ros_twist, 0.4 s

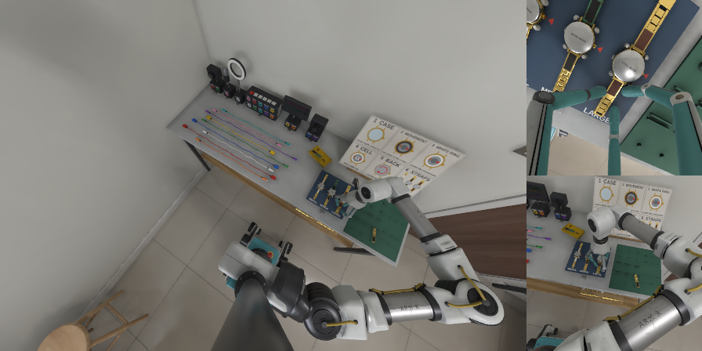R 491 -249 31, -2 0 -100, -7 -100 0, 25, tips 0 -19 200, 16 9 199, -16 10 199. Base. Camera 137 18 951, 31 18 -93, 49 -87 -1

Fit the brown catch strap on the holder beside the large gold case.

twist: {linear: {x: -0.002, y: -0.002, z: 0.015}, angular: {x: 0.00, y: 0.00, z: 0.00}}
gripper: {position: 0.025}
thumb: {thumb_x: 0.000, thumb_y: 0.000, thumb_z: 0.000}
index: {index_x: 0.000, index_y: 0.000, index_z: 0.000}
middle: {middle_x: 0.000, middle_y: 0.000, middle_z: 0.000}
cmd_vel: {linear: {x: 0.000, y: 0.000}, angular: {z: 0.000}}
